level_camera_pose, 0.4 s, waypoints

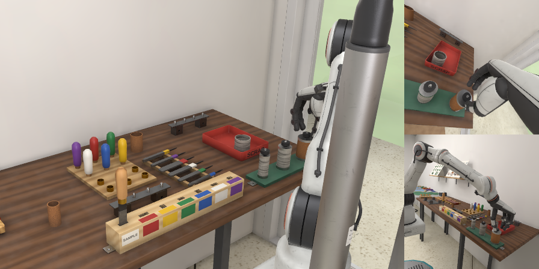R 368 600 1433, -3 100 6, -45 -7 89, 43, tips 13 34 176, 33 98 178, 8 98 178, -14 57 94, -30 56 84. Base. Camera 1512, 2 40 91, 100 -4 0
R592650608497600506455493589043t500500500i500500500m500500500r500500500l500500500 B500500500

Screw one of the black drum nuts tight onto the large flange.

R583650612497600505455494589044t513500501r500500499l500500499
